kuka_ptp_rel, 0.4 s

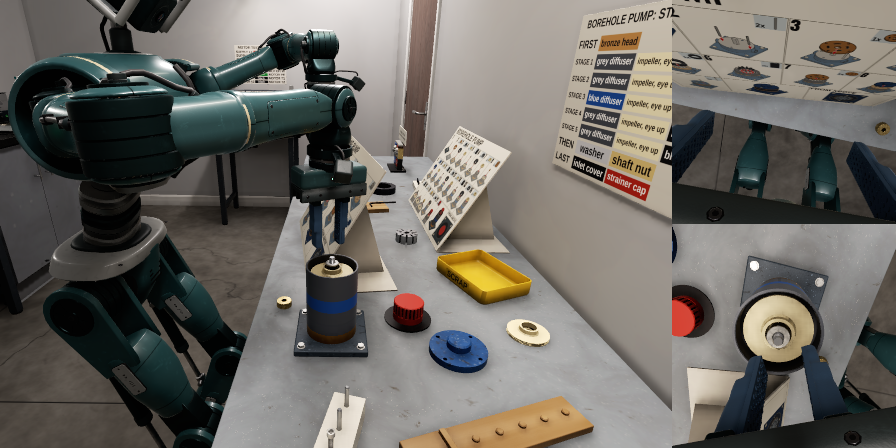R joints 97 54 -94 111 -85 91 -60, 426 -230 188, -1 0 -100, -89 -45 1, 30. L joints 116 33 -98 107 -68 90 -108, 404 101 281, 0 0 -100, 0 -100 0, 110. Torso joints 413. Base. Camera 433 -847 457, 1 93 -37, 100 0 1

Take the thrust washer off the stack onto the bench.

R: PTP_REL {A1 -3.25, A2 0.37, A3 -1.34, A4 -1.24, A5 -2.83, A6 -3.18, A7 1.08}
